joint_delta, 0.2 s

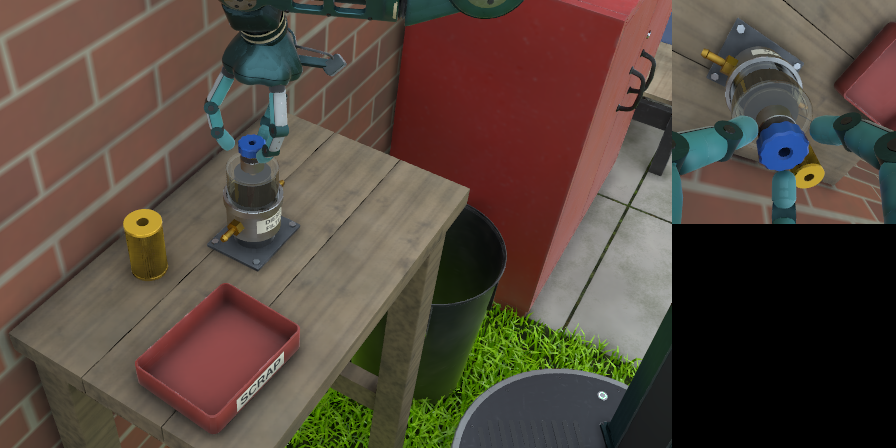R joints 8 54 35 -23 -98 -71, 630 -81 997, 13 23 -96, 46 85 26, 43, tips 0 -30 152, 26 15 152, -26 15 152. Torso joints 812. Camera 578 771 1676, -6 -72 -70, -100 3 5

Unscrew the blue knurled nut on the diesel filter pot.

R502512475576406807501t500499500i501500500m500500500
